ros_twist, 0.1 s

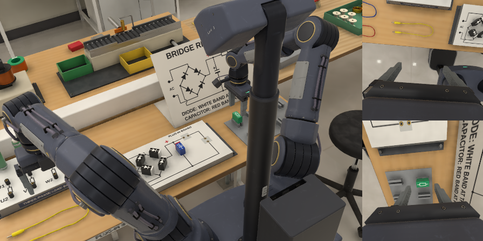R 465 -305 82, 0 0 -100, 100 0 0, 62. L 287 392 290, 0 0 -100, 0 -100 0, 110. Base. Camera -459 377 1015, 68 -33 -65, -49 -87 -8

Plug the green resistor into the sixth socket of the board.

right_twist: {linear: {x: -0.002, y: 0.002, z: -0.076}, angular: {x: 0.00, y: 0.00, z: 0.00}}
right_gripper: {position: 0.062}
left_twist: {linear: {x: 0.000, y: 0.000, z: 0.000}, angular: {x: 0.00, y: 0.00, z: 0.00}}
left_gripper: {position: 0.110}
cmd_vel: {linear: {x: 0.000, y: 0.000}, angular: {z: 0.00}}
